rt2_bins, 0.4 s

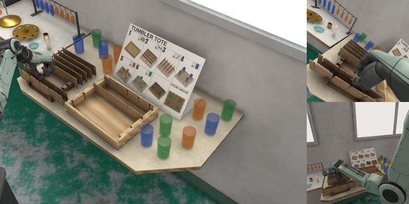R 597 -113 95, 0 0 -100, 71 -70 0, 13, tips 19 40 149, 30 72 150, 8 72 150, -13 48 79. Base. Camera -646 -470 1160, 69 -9 -72, -10 -99 3

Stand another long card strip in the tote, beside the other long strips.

0 129 127 115 128 128 128 226 128 128 128 128 128 128 128 128 128 128 128 128 128 128 128
